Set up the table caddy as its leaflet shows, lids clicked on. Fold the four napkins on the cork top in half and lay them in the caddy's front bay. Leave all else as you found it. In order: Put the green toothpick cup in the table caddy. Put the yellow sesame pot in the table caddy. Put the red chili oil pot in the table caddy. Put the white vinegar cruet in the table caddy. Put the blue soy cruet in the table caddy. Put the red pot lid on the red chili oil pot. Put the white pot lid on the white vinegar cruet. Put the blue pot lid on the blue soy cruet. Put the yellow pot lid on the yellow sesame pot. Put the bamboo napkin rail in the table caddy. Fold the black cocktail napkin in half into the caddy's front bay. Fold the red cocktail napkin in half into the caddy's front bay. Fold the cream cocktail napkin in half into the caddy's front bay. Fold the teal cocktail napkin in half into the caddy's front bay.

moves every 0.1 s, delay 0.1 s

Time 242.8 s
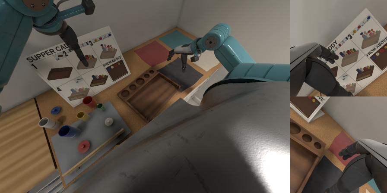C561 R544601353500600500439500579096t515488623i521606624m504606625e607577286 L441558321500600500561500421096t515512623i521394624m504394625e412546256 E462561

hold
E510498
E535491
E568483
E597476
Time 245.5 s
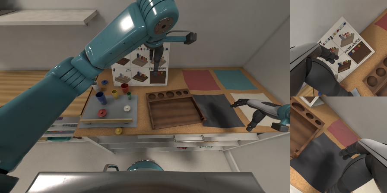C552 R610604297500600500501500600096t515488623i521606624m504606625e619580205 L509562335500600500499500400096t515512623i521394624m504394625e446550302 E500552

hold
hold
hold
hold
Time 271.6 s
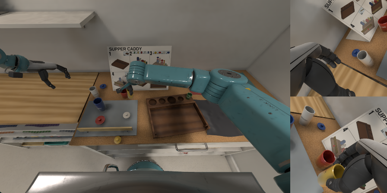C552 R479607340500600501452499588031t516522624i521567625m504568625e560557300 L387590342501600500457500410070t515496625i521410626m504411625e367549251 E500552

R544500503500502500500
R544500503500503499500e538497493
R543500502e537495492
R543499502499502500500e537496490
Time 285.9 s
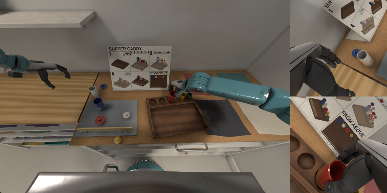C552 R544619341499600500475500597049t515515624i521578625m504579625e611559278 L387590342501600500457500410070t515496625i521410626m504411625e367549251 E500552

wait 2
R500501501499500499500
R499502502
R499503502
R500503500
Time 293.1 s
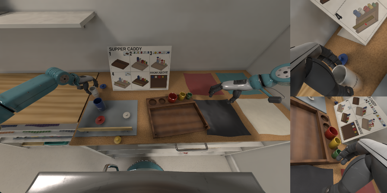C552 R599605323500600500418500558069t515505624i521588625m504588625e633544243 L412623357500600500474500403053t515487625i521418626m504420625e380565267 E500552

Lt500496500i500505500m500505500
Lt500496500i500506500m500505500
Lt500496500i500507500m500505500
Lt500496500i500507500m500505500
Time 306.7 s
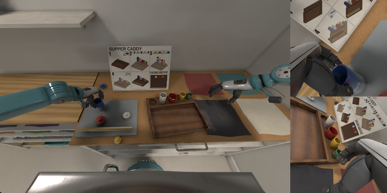C552 R599605323500600500418500558069t515505624i521588625m504588625e633544243 L430619329500600499474499403048t515486625i521421626m504426626e371555257 E500552

Lt500501499i500506499m500500499
Li500506500
Lt500501500i500506500
Lt500493500i500502500m500503500
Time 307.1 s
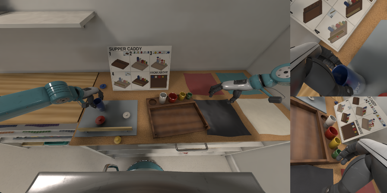C552 R599605323500600500418500558069t515505624i521588625m504588625e633544243 L430619329500600499474499403047t515488624i521426626m504425625e371555257 E500552

Lt501487499i500503499m500504499
Lt501483498i499506498m500505499
Lt501485498
Lt501485498i500509498m501506498
hold
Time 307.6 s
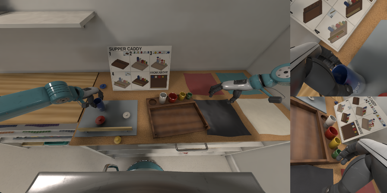C552 R599605323500600500418500558069t515505624i521588625m504588625e633544243 L430619329500600499474499403044t515485624i521426625m504426625e371555257 E500552

hold
L500495500
L500490500
L500482500
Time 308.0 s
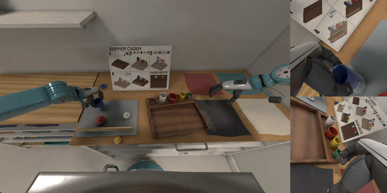C552 R599605323500600500418500558069t515505624i521588625m504588625e633544243 L430618329500600499474499403043t515485624i522426625m504427625e371555257 E500552

L502476501
L508472501
L518472502e504492512
L531481504
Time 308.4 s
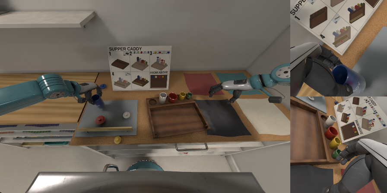C552 R599605323500600500418500558069t515505624i521588625m504588625e633544243 L432608329500600500474500403043t515485624i522426625m504427625e371551259 E500552

L541491505
L546498505
L546499505
L546500505
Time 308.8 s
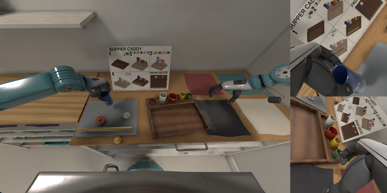C552 R599605323500600499418501558069t515505624i521588625m504588625e633544243 L447604331500600499474499404043t515485624i522426625m504427625e378554269 E500552

L547500505e531509532
L547500505e534506531
L546499505e537505529
L546500505e538505526
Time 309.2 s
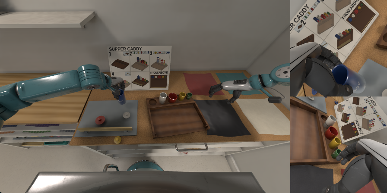C552 R599605323500600500418501558069t515505624i521588625m504588625e633544243 L467604333500600499474499403043t515485624i522426625m504427625e392558283 E500552

L546500505
L546500505
L546500504
L546500504
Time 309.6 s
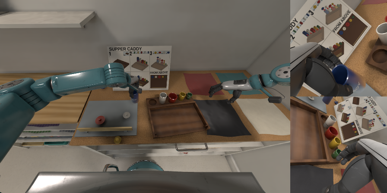C552 R599605323500600500418501558069t515505624i521588625m504588625e633544243 L487604335500600499474499403043t515485624i522426625m504427625e409560293 E500552

L545500505e542499513
L541502505
L536505504
L524512502
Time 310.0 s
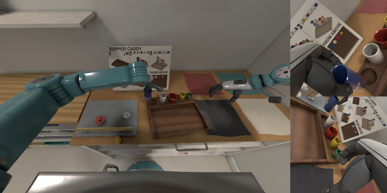C552 R599605323500600500418501558069t515505624i521588625m504588625e633544243 L506605337499600499474499403043t515485624i522426625m504427625e427561299 E500552

L512516500
L503515500
L500510500
L500505500
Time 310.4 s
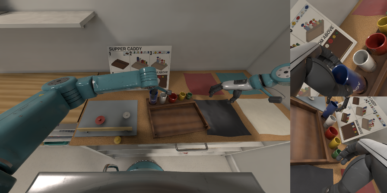C552 R599605323500600500418501558069t515505624i521588625m504588625e633544243 L512611337500600499474499403043t515485624i522426625m504427625e434564298 E500552

hold
hold
L500501501
L500503501500500501500
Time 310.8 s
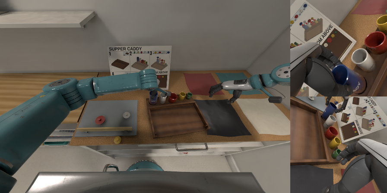C552 R599605323500600500418500558069t515505624i521588625m504588625e633544243 L512612337500600499474499403043t515485624i522427625m504427625e434565298 E500552

L500504501
L500503500
L500503500
L501504500
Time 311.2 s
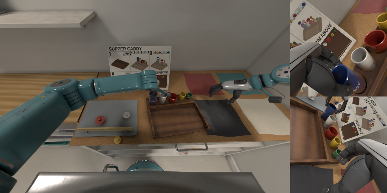C552 R599605323500600500418500558069t515505624i521588625m504588625e633544243 L512613338499600499474499403043t515485624i522427625m504427625e434565298 E500552

L501505500
L500505499
L500506499
L500506500
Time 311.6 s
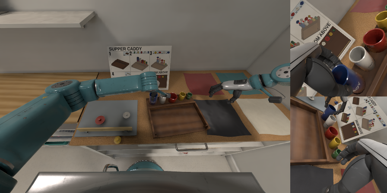C552 R599605323500600500418500558069t515505624i521588625m504588625e633544243 L513615338499600499474499403043t515485624i522426625m504427625e435566298 E500552

L500505500
L500504500
L500503500
L500502500
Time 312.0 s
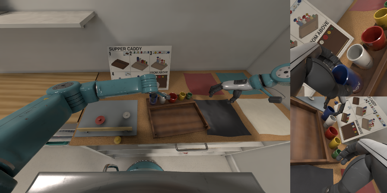C552 R599605323500600500418500558069t515505624i521588625m504588625e633544243 L513618337499600499474499403043t515485624i522426625m504427625e435567297 E500552

hold
hold
Lt502485498i499508499m500506499
hold
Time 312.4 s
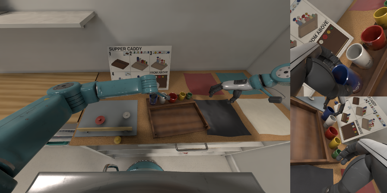C552 R599605323500600500418500558069t515505624i521588625m504588625e633544243 L513618338499600499474499403043t515485624i522426625m504427625e435568297 E500552

hold
Lt501493499i500504499m500503499
Lt499500500i501500500m500500499
Lt499501500i500499500m500499500
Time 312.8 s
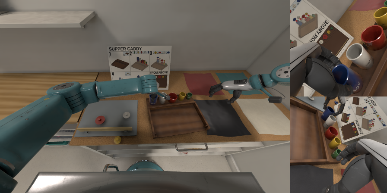C552 R599605323500600500418500558069t515505624i521588625m504588625e633544243 L513618338499600499474499403045t516486624i522426625m504426625e435568297 E500552

Lt499501500i500498500m500498500
Lt500502500i500498500m500498500
Lt500503500i500497500m500497500
Lt500508500i500491500m500490500
Lt500505500
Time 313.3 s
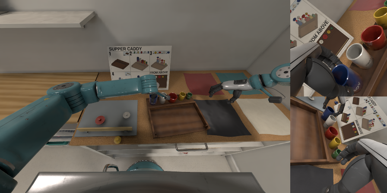C552 R599605323500600500418500558069t515505624i521588625m504588625e633544243 L513618338499600499474499403051t516489625i522422625m504423625e435568297 E500552

Li499494500
hold
Lt500499500
Li500499500
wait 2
L500496500
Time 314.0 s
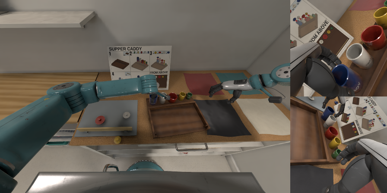C552 R599605323500600500418500558069t515505624i521588625m504588625e633544243 L513618338499600499474499403062t515492624i521414625m504415625e435568297 E500552

L500491500e500492503
L500486501
L500482500
L499479500
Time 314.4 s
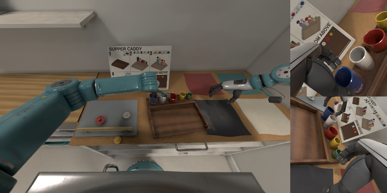C552 R599605323500600500418500558069t515505624i521588625m504588625e633544243 L513614338499600499474499403062t515492624i521414625m504415625e435565298 E500552

L500479500
L500487500499500501500
hold
L500499500
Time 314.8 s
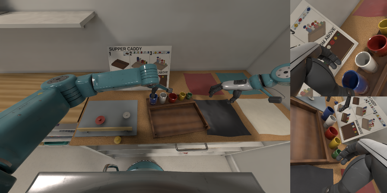C552 R599605323500600500418500558069t515505624i521588625m504588625e633544243 L513607338498600499474498404062t515492624i521414625m504415625e435562299 E500552

hold
hold
L496499500t500495500i500505500m500505500
L491497499t500489500i500511500m500511500
L484495497t500488500i500512500m500512500
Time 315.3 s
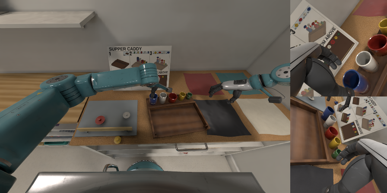C552 R599605323500600500418500558069t515505624i521588625m504588625e633544243 L511607338498600499474498404058t516490625i521417625m504417625e434562299 E500552

L478494496t500489500i500511500m500510500
L472492495t500497500i500505500m500505500
L467492493t499497500i500503500m500503500e466494494
L462496489500502500500t500499500i500502500m500501500e460495490
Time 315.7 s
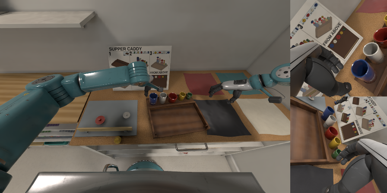C552 R599605323500600500418500558069t515505624i521588625m504588625e633544243 L501604336498600499474499404035t516479625i521429626m504429625e425561298 E500552

L459500485500503500500t500494499i500505499m500502500e457498486
L459504483500503500500t500498500i500501500m500501500e456501482
L460505482500503499500i500499500m500500501e457500479
L460505482499503500500m500499500
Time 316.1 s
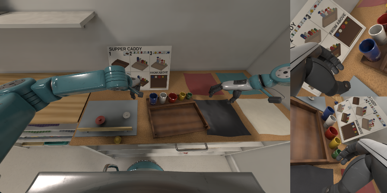C552 R599605323500600500418500558069t515505624i521588625m504588625e633544243 L484604329499600500470500405030t515475624i521432625m504430625e407560293 E500552

L460506482499504500500t500501500
L460506482499504500500
L460506481500503500500
L460506481500503500500
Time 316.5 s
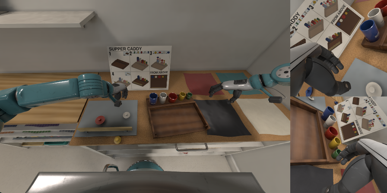C552 R599604323500600500418500558069t515505624i521588625m504588625e633544243 L467606322499600500465499406032t515477624i521430625m504430625e389559281 E500552

L460506482500503500500
L460505482499503500500
L460506482499504499500
L460508482500504499500
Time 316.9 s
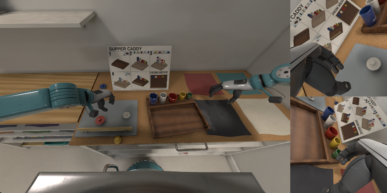C552 R599605323500600500418500558069t515505624i521588625m504588625e633544243 L448609313500600500460500409032t515477624i521430625m504430625e372554259 E500552

L462512483500503500500
L471519488500502500500
L480526493
L488526497
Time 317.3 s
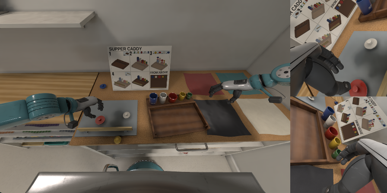C552 R599604323500600500418500558069t515505624i521588625m504588625e633544243 L436615308501600500457500410032t515477624i521430625m504430625e366549247 E500552

L494523499
L497516500
L499510500
L500505500
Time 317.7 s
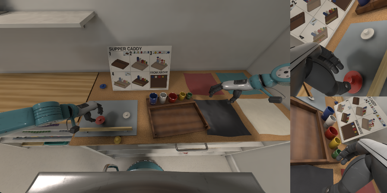C552 R599605323500600500418500558069t515505624i521588625m504588625e633544243 L433623307500600500457500410032t515477624i521430625m504430625e366551245 E500552

hold
hold
hold
L500507500
L500514500
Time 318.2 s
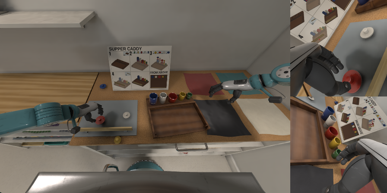C552 R599605323500600500418500558069t515505624i521588625m504588625e633544243 L433624307500600500457500410032t515477624i521430625m504430625e366552245 E500552

L500517499e503504506
L500516499500500501500
L500510500
hold
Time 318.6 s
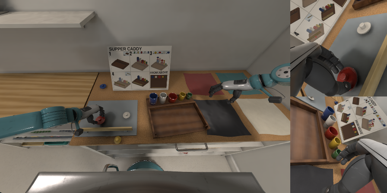C552 R599605323500600500418500558069t515505624i521588625m504588625e633544243 L433631307500600500457500410032t515477624i521430625m504430625e367554247 E500552

hold
hold
Lt500494500i500505500m500505500
hold
Li500505500m500505500
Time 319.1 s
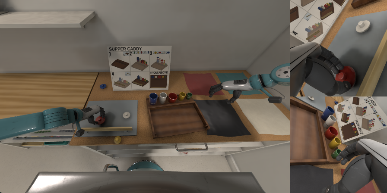C552 R599605323500600500418500558069t515505624i521588625m504588625e633544243 L433632307500600500457500410028t515474625i521432625m504432625e367554247 E500552

Lt500495500i500505500m500505500
Lt500495500i500505500m500505500
Lt500495500i500505500m500505500
Lt500494500i500505500m500505500
